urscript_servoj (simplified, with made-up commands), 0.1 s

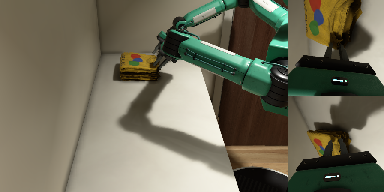R joints 106 36 -126 82 -73 29 96, 777 -200 84, 48 38 -79, -68 -40 -61, 24. L joints 99 -2 -111 76 -114 79 24, 703 -73 87, 57 23 -79, -68 -42 -61, 24. Torso joints 554. Base. Camera 13 1252 862, 42 -72 -54, -87 -50 -1
right: servoj([1.8542, 0.6306, -2.2030, 1.4368, -1.2676, 0.5009, 1.6823])
right: rq_move(200)
left: servoj([1.7240, -0.0430, -1.9435, 1.3205, -1.9877, 1.3824, 0.4165])
left: rq_move(200)
set_torso([0.554])
set_base([0.000, 0.000, 0.0000])

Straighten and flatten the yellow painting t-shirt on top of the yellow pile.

right: servoj([1.8547, 0.6254, -2.1990, 1.4276, -1.2541, 0.5297, 1.6722])
left: servoj([1.7212, -0.0413, -1.9374, 1.3182, -1.9785, 1.3812, 0.4101])
set_base([0.000, 0.000, -0.0002])
